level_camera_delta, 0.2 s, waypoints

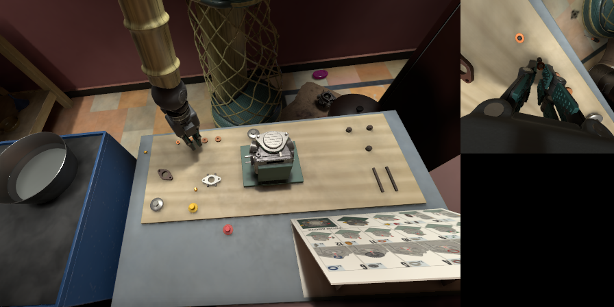R -194 620 394, 0 100 0, 82 0 57, 13. Camera 670, -9 87 48, 99 10 0

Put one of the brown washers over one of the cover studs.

R530460500500483500499
